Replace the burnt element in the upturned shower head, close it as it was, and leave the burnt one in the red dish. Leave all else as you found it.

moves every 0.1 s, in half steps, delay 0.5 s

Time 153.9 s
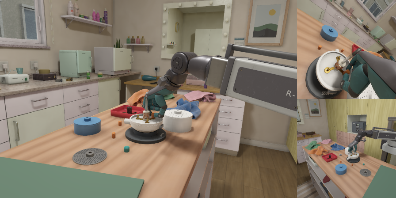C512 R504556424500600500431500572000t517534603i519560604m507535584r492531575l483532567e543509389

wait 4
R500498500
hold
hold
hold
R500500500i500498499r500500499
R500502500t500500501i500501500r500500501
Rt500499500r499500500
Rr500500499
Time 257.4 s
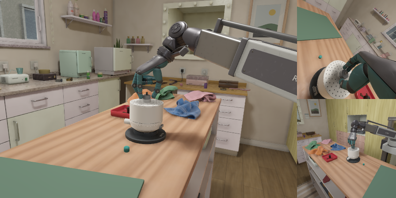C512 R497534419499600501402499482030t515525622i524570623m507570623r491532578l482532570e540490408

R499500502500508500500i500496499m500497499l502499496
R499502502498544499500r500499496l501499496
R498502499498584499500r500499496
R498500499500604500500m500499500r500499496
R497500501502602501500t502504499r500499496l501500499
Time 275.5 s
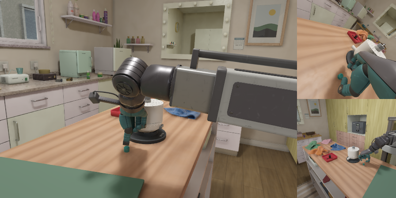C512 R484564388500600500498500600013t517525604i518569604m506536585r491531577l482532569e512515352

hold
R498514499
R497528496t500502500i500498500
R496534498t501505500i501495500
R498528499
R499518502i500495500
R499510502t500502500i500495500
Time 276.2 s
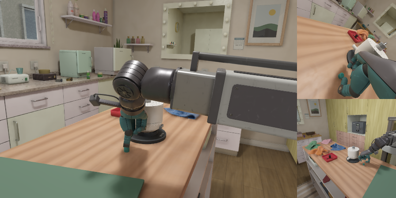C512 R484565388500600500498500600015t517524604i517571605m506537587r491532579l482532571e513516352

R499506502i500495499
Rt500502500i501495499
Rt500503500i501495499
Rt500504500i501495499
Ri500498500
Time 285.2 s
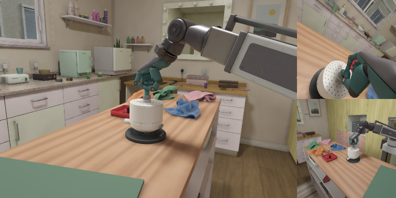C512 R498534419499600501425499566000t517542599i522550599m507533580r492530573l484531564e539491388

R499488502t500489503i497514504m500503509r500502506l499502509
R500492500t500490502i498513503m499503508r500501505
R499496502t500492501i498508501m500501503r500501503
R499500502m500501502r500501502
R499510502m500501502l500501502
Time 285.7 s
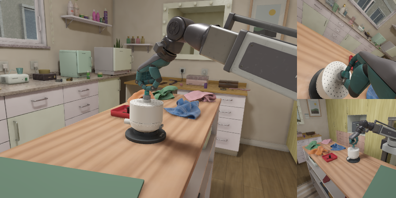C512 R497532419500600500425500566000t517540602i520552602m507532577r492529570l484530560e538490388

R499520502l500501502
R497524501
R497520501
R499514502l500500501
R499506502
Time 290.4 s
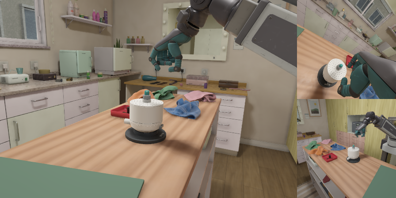C512 R511514407499600501425499566016t517523604i517572605m507536587r492532578l482532570e551476376

hold
hold
hold
R496502503
hold
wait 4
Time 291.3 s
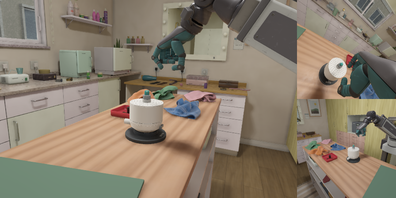C512 R513513406500600500425500566016t517523604i517572605m507536587r492532578l482532570e552475376

hold
hold
hold
hold
hold
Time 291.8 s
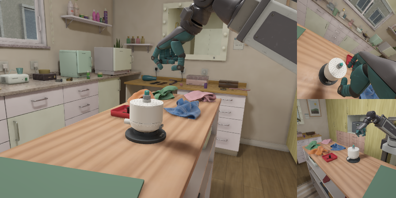C512 R512513406500600500425500566016t517523604i517572605m507536587r492532578l482532570e552475376

hold
hold
hold
hold
hold
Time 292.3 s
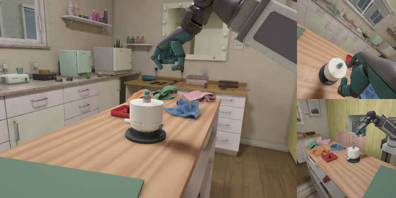C512 R512513406500600500425500566016t517523604i517572605m507536587r492532578l482532570e552475376

done
